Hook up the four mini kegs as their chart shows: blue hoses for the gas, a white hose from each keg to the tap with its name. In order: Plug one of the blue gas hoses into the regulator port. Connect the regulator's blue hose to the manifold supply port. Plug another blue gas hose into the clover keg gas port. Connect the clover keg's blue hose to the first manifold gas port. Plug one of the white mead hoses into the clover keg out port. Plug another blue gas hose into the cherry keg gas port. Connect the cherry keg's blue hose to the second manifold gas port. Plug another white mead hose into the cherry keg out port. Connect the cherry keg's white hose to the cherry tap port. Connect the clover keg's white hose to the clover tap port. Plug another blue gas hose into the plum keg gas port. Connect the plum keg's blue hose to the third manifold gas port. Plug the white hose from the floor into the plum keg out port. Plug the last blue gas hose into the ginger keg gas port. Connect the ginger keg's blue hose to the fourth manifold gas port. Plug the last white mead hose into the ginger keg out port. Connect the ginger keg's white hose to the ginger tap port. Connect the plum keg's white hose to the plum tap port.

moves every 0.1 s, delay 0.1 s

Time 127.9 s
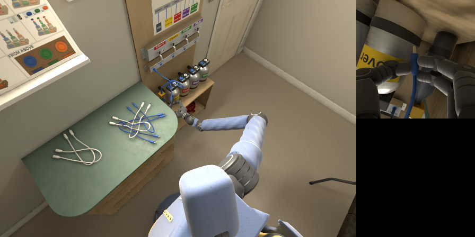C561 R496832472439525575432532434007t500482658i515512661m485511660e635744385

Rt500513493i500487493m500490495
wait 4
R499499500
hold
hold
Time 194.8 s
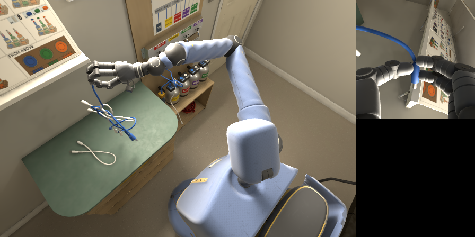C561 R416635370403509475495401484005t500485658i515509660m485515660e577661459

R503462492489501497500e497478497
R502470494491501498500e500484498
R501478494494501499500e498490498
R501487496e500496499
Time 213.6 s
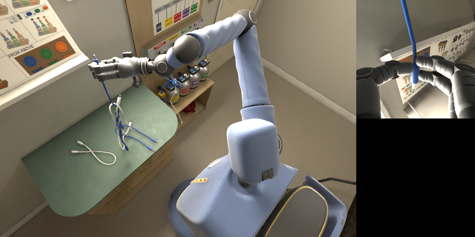C561 R424626374402518509484458410005t500485658i515509660m485515661e577625450

hold
hold
R493520492
R487531487501501501500
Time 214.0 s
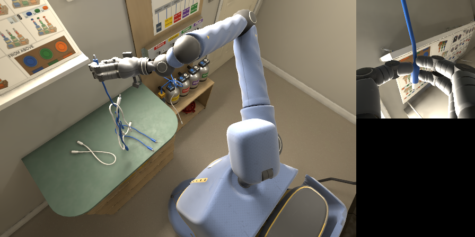C561 R424628373402518509484458410005t500485658i515509660m485515661e576626450

R488488489e487491495
R494425494500500500500e504459484
R502437495
R504524496
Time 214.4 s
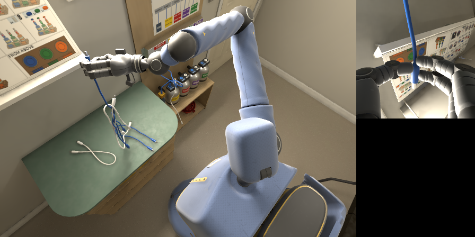C561 R420615371402517509484459410005t500485658i515509660m485515661e572619447

R500554500
R497491503e503499500
R499429499e509463485
R502475492e505489496
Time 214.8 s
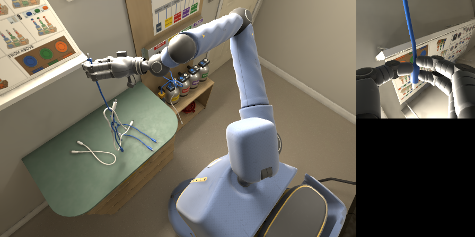C561 R420613372402517509484458411005t500485658i515509660m485515661e573616445

R502552493e499532513
R499528501e501521509
R498446504e507477490
R501447497
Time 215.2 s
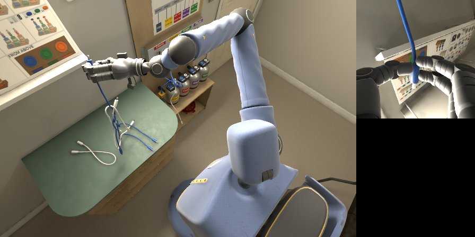C561 R420614373402517509484458411005t500485658i515509660m485515661e573617446

R502531492
R500544496e498529513
R498472503e505489495
R500435499e508469487
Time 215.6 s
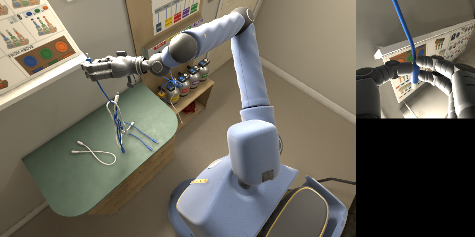C561 R420614372402517510484458410005t500485658i515509660m485515661e573617446

R502504493e502505503
R501550495e498530513
R498495502e503503501
R499427501e507469485
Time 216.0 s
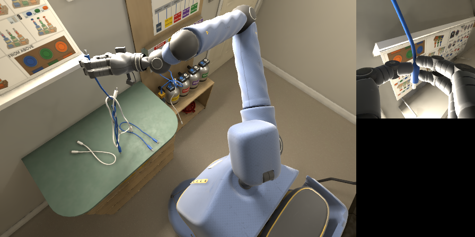C561 R420614372402517510484459410005t500485658i515509660m485515661e573617445

R502443494
R503496492
R499517498
R498509502
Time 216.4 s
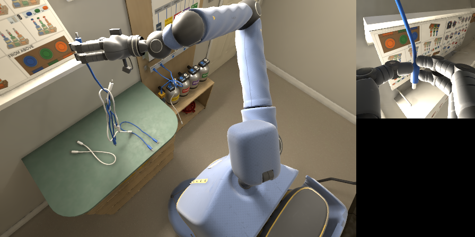C561 R421603370402517509484459410005t500485658i515509660m485515661e574611443

hold
hold
hold
hold
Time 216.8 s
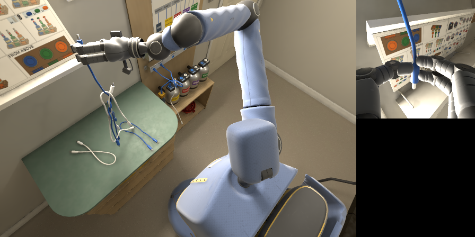C561 R421603371402517509484459410005t500485658i515509660m485515661e573611443

hold
hold
hold
hold
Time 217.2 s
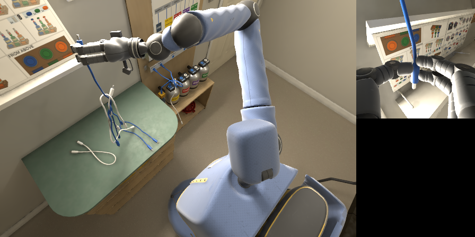C561 R421603371402517509484459410005t500485658i515509660m485515661e573611443

hold
hold
hold
hold
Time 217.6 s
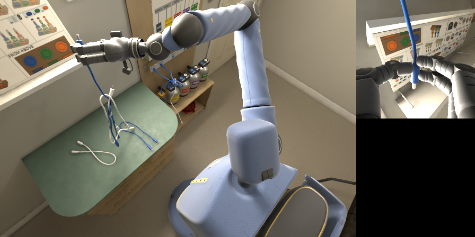C561 R421603371402517509484459410005t500485658i515509660m485515661e573611443

hold
hold
hold
hold
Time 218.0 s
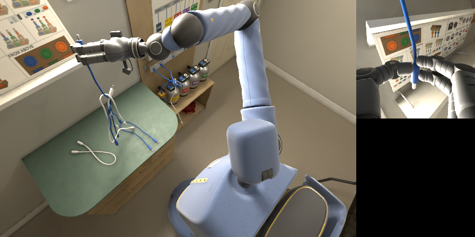C561 R421603371402517509484459410005t500485658i515509660m485515661e573611443

hold
hold
hold
hold
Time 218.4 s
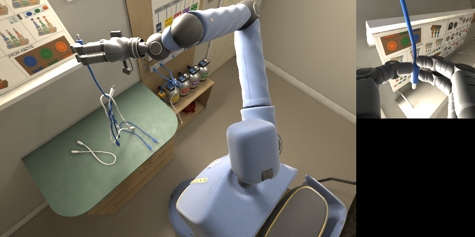C561 R421603371402517509484459410005t500485658i515509660m485515661e573611443

hold
hold
hold
hold
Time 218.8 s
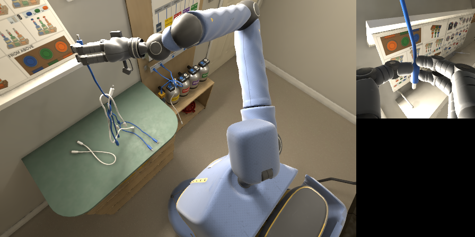C561 R421603371402517509484459410005t500485658i515509660m485515661e573611443

hold
hold
hold
hold
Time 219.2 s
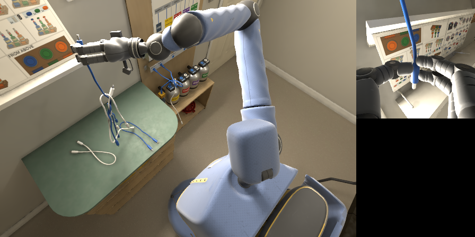C561 R421603371402517509484459410005t500485658i515509660m485515661e573611443

hold
hold
hold
hold
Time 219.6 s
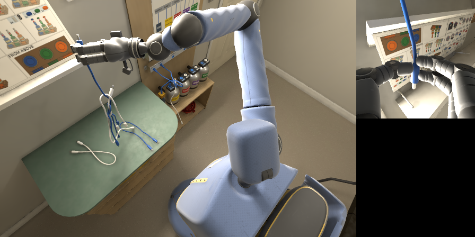C561 R421603371402517509484459410005t500485658i515509660m485515661e573611443

hold
hold
hold
hold
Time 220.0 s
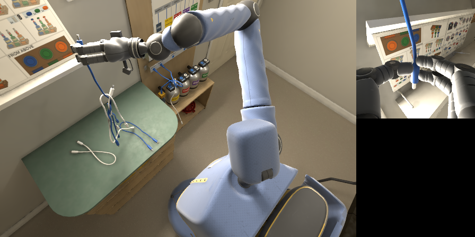C561 R421603371402517509484459410005t500485658i515509660m485515661e573611443

hold
hold
hold
hold
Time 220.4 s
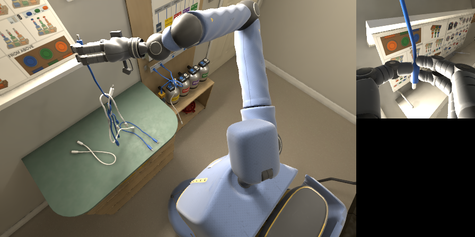C561 R421603371402517509484459410005t500485658i515509660m485515661e573611443

hold
hold
hold
hold
hold
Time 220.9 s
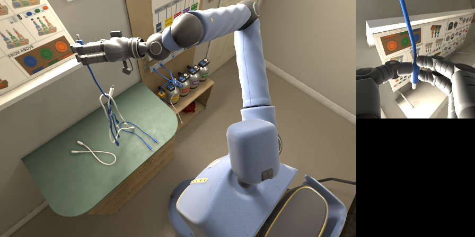C561 R421603371402517509484459410005t500485658i515509660m485515661e573611443

hold
hold
hold
hold
hold
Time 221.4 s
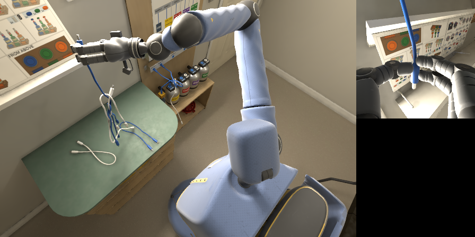C561 R421603371402517509484459410005t500485658i515509660m485515661e573611443

hold
hold
hold
hold
